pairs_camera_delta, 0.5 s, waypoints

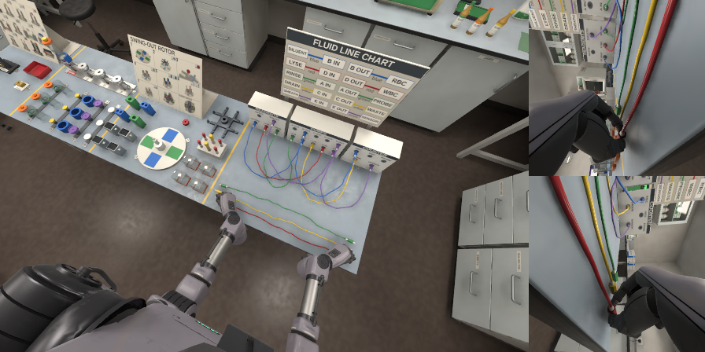R 352 347 843, 72 52 47, 54 -84 10, 1, tips 14 36 124, 22 60 126, 5 44 69, -11 40 61, -27 38 55. L -206 109 936, -71 -8 70, -26 95 -15, 1, tips 13 -35 123, 21 -58 126, 5 -44 69, -11 -40 61, -27 -38 56. Base. Camera 926, 0 -36 -93

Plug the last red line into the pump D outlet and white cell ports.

R: position x=+0 y=-4 z=-25 rotation rx=+4.6 ry=-1.8 rz=-8.2 grip=-1 thumb thumb_x=+5 thumb_y=+27 thumb_z=-12 index index_x=-2 index_y=-31 index_z=-16 middle middle_x=+0 middle_y=+0 middle_z=-5 ring ring_x=+0 ring_y=+1 ring_z=-4 little little_x=+0 little_y=+1 little_z=-3 | L: position x=+0 y=-8 z=-34 rotation rx=+5.0 ry=+6.2 rz=+5.4 grip=-1 thumb thumb_x=+6 thumb_y=-25 thumb_z=-10 index index_x=-2 index_y=+28 index_z=-14 middle middle_x=+0 middle_y=+0 middle_z=-5 ring ring_x=+0 ring_y=-1 ring_z=-4 little little_x=+0 little_y=-1 little_z=-3 | base forward=+1 left=+0 turn_left=+0.0
